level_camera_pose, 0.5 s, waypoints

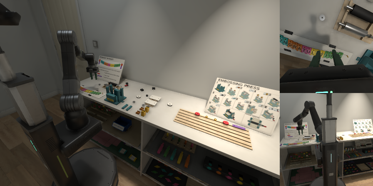R -473 519 1234, -1 100 0, 99 1 -13, 36. Base. Camera 654, 1 49 87, 100 -1 0
R382630558499600500599501487036 B500500500

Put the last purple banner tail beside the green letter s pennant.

R428618540500600500596500530036
